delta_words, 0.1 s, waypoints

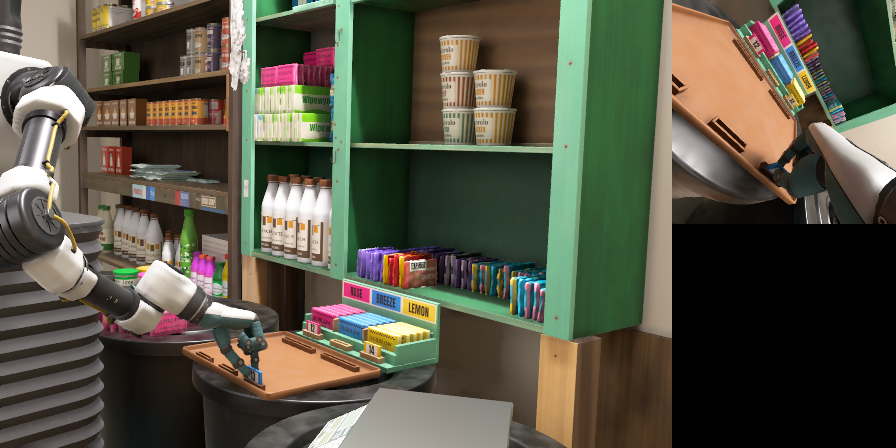R -148 411 1326, 39 91 -16, 79 -23 57, 0, tips 15 37 124, 17 54 126, 6 44 74, -10 40 66, -22 39 59. Base. Camera 1087, 0 11 99, 100 -2 0

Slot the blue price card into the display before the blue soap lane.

R up 2t501507498i501496497m500500497r500500497l501500498 B501500500
